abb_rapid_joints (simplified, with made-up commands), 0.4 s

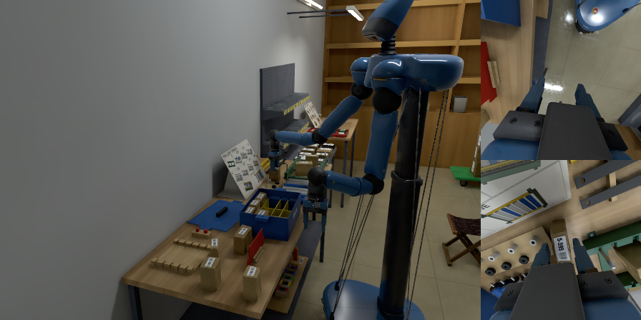R joints 33 33 57 0 -90 -5, 535 -514 943, 0 0 -100, -48 -88 0, 47. L joints 31 0 113 0 -113 -136, 375 394 993, 0 0 -100, -97 25 0, 62. Torso joints 824. Base. Camera 548 1733 1700, 9 -95 -30, -100 -9 -2
T_ROB_R: MoveAbsJ [33.3,32.8,57.2,0.1,-90.3,-4.5], v10, fine, tool0;
T_ROB_R: g_MoveTo 46.6;
T_ROB_L: MoveAbsJ [31.2,0.1,113.2,0.0,-113.2,-135.9], v10, fine, tool0;
T_ROB_L: g_MoveTo 62.0;
Set_torso [823.7];
Set_base [0.0,0.0,0.0];

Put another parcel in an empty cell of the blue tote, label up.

T_ROB_R: MoveAbsJ [33.3,32.8,57.3,0.1,-90.3,-4.5], v10, fine, tool0;
T_ROB_R: g_MoveTo 28.2;
Set_base [0.0,0.1,0.0];
